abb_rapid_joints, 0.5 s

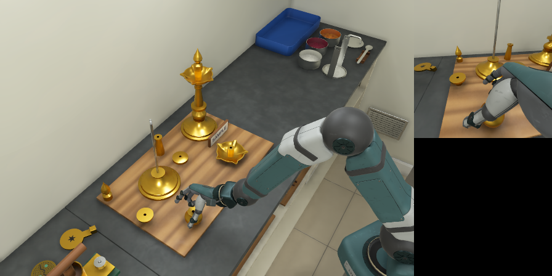R joints 50 31 123 -26 54, 458 -419 79, 63 0 -77, 0 -100 0, 57, tips 15 -3 125, 16 96 126, 6 44 74. Torso joints 638. Base. Camera 685 193 1045, -32 -63 -71, -89 45 0
MoveAbsJ [50.1,31.1,122.8,-25.8,53.8], vmax, fine, tool0;
g_MoveTo 57.4;
Set_thumb [15.4,-2.7,124.8];
Set_index [15.7,95.8,125.8];
Set_middle [6.3,43.7,74.0];
Set_torso [638.3];
Set_base [0.0,0.0,0.0];

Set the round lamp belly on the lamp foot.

MoveAbsJ [53.8,29.7,129.0,-30.0,53.5], vmax, fine, tool0;
g_MoveTo 45.5;
Set_thumb [15.5,7.6,125.5];
Set_index [15.6,85.2,126.5];
Set_middle [6.3,44.2,73.2];
Set_base [-0.1,0.0,0.0];
